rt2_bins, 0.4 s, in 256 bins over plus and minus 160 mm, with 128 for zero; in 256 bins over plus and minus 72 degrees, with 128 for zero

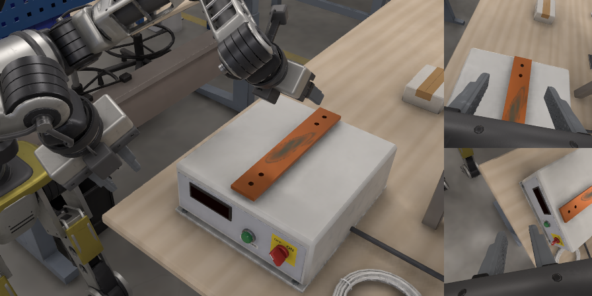R 432 10 267, -8 45 -89, 25 87 41, 32. L 495 359 255, 0 74 -67, 100 0 0, 80. Camera 849 -278 725, -48 59 -65, 77 63 0

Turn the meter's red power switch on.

0 182 152 81 161 141 113 181 128 128 128 128 128 128 70
